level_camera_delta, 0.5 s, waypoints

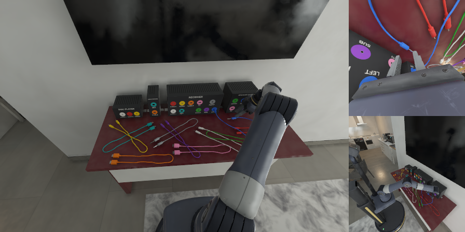R 392 618 626, -44 88 15, -32 0 -95, 34. Base. Head -6 46. Camera 676, 0 72 70, 100 0 0

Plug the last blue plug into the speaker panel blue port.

R499544501500503500500
